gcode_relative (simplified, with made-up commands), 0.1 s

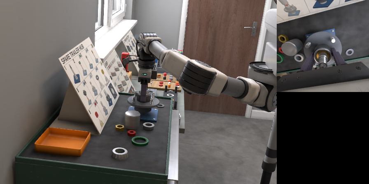R 678 -88 84, 0 0 -100, 1 -100 0, 56. Base. Camera 582 1265 567, 8 -94 -33, -99 -11 7

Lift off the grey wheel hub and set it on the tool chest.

G91 G1 X-0.4 Y0.1 Z11.2 A0.0 B0.0 C0.0 S45.8
